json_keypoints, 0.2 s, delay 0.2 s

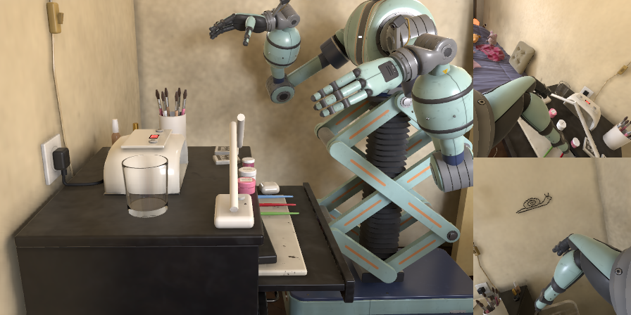R 512 -24 382, 52 67 -53, 85 -42 30, 96, tips 15 -12 123, 21 106 124, 4 106 125, -13 107 122. L 317 519 290, 74 -40 -53, -49 -87 -2, 96, tips 15 12 123, 21 -106 124, 4 -106 125, -13 -107 122. Camera 509 1413 439, -1 -96 -29, -100 1 0
{"right": {"points": [449.6, -104.7, 445.2, 462.3, 0.4, 364.2, 561.4, -48.6, 399.4], "thumb": [14.9, -12.0, 123.1], "index": [21.1, 105.6, 124.2], "middle": [3.9, 106.3, 125.3], "ring": [-12.6, 106.7, 121.6]}, "left": {"points": [227.9, 567.7, 353.4, 289.0, 468.4, 288.7, 345.5, 569.7, 290.7], "thumb": [15.0, 11.9, 123.1], "index": [21.1, -105.6, 124.2], "middle": [4.0, -106.2, 125.3], "ring": [-12.6, -106.9, 121.5]}}

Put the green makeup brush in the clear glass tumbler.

{"right": {"points": [449.5, -105.2, 441.6, 462.3, -0.1, 360.6, 561.4, -49.1, 395.8]}, "left": {"points": [228.2, 568.2, 349.9, 289.4, 468.9, 285.4, 345.9, 570.2, 287.5]}}
